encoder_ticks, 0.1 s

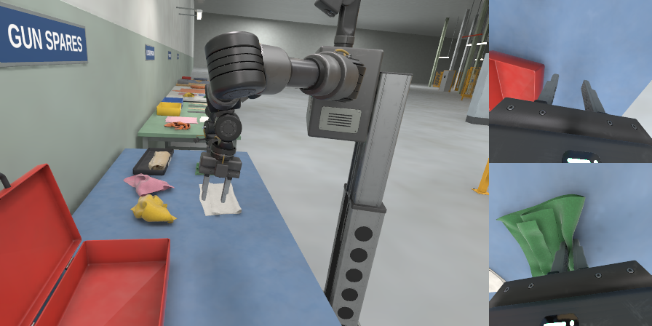R joints 79 28 -125 59 -48 13 -65, 587 -345 815, -1 5 -100, 24 -97 -6, 11. L joints 97 58 -117 136 -73 -20 95, 377 363 983, 13 5 -99, -93 -34 -14, 45. Torso joints 843. Base. Camera 179 1122 1351, 15 -94 -32, -98 -18 7
2943,2364,624,2724,1501,2196,1308,11,3152,2704,713,3592,1219,1817,3132,45,843,0,0,2048

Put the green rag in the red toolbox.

2945,2365,624,2730,1498,2193,1310,6,3152,2703,713,3591,1219,1818,3132,45,843,0,0,2048
